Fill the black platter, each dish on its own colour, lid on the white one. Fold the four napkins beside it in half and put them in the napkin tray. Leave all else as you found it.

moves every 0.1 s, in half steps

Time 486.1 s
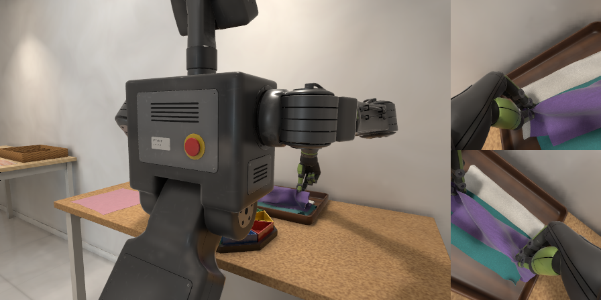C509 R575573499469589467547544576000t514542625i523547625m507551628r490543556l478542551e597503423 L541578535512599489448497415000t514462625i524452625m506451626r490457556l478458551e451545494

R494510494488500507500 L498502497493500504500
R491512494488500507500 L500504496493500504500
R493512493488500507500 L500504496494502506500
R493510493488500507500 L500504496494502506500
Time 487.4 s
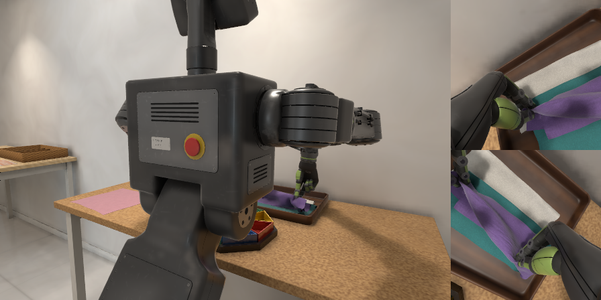C509 R572578496460579453542561567000t514542625i523547625m507551628r490543556l478542551e591508428 L541581533506598480448485416000t514462625i524452625m506451625r490457556l478458551e455544494

R501494502502500499500 L499492498
R504488502504500495500 L499486498502500499500
R505482504509498495500 L500480500
R508478505510500494500 L499478498503500501500
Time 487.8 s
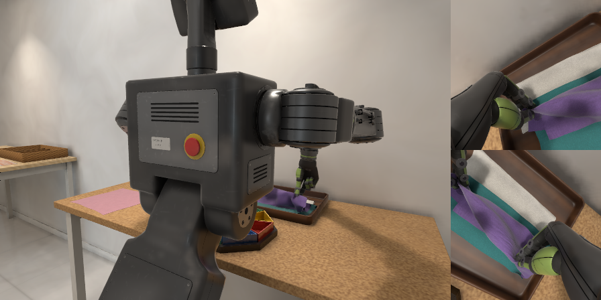C509 R572576497462581455543558569000t514542625i523547625m507551628r490543556l478542551e592507428 L541579534506598480447486416000t514462625i524452625m506451625r490457556l478458551e454543495

R510476508510500494500 L499476498504500500500
R510478508512500493500 L499476498504500500500
R511478510512500493500 L499474498
R512480512512500493500 L499474498502500499500
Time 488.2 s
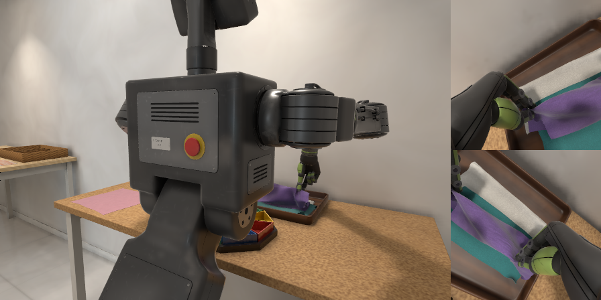C509 R575572500467586462546550574000t514542625i523547625m507551628r490543556l478542551e594504426 L541574534506598483447488416000t514462625i524452625m506451625r490457556l478458551e454542495

R514482515512500493500 L498474497503500498500e496486509
R514486515510500494500 L496474498e496486509
R513490518510500494500 L495474496
R513492518510500494500 L494476490502500499500
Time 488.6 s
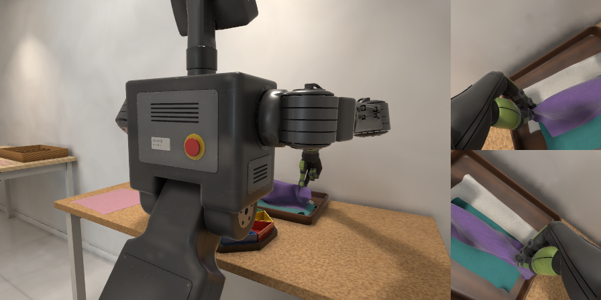C509 R579570505472591470548541578000t514542625i523547625m507551628r490543556l478542551e594502425 L540569533507599484447490416000t514462625i524452625m506451625r490457556l478458551e453540497

R512496512509500495500 L491482485
R509500506507500496500i494483491 L487486482
R499506494 L486490481
R492510484498500501500 L486494478
